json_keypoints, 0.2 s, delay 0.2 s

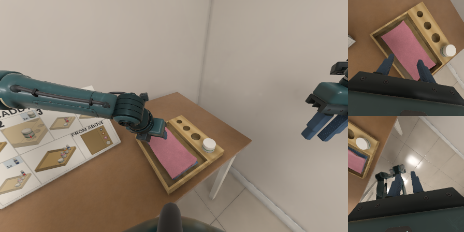R 321 -352 284, 0 1 -100, -18 -98 -1, 26. L 450 58 159, 46 -17 -87, -27 -96 5, 62. Base. Camera 116 -2 505, 79 -2 -61, -2 -100 0
{"right": {"points": [321.0, -352.7, 404.3, 325.3, -329.1, 284.5, 317.2, -374.3, 284.1]}, "left": {"points": [394.5, 78.8, 263.7, 439.1, 18.7, 161.3, 461.1, 97.8, 157.4]}, "base": [0.0, 0.0, 0.000]}

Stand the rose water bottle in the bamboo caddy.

{"left": {"points": [386.6, 176.6, 269.0, 428.0, 120.7, 163.0, 443.4, 201.0, 158.3]}, "base": [0.1, -0.1, 0.000]}
